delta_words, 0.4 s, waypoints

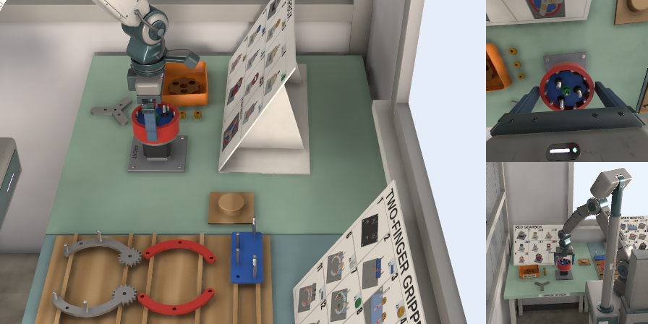R -186 1008 1352, 1 100 0, 0 0 -100, 110. Base. Camera 1104, 0 64 77, 100 0 0

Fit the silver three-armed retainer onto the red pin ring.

R left 5 up 45 away 6 B500500500
